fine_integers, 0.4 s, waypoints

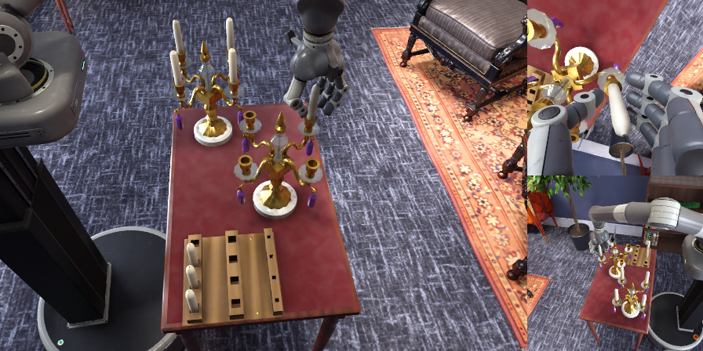R 674 -9 295, 7 3 -100, 92 38 7, 31, tips 0 -28 176, 30 25 177, 0 27 178, -30 24 177. Base. Camera 421 -699 917, 12 62 -78, 98 -17 2
67376,-891,29481,17262,25762,941,3094,0,-2772,17563,3034,2455,17745,0,2652,17805,-3034,2415,17732,0,0,0

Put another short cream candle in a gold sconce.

67392,-878,31127,17260,25760,941,3211,0,-2931,17553,3034,2632,17841,0,2645,17869,-3034,2572,17816,20,0,-1
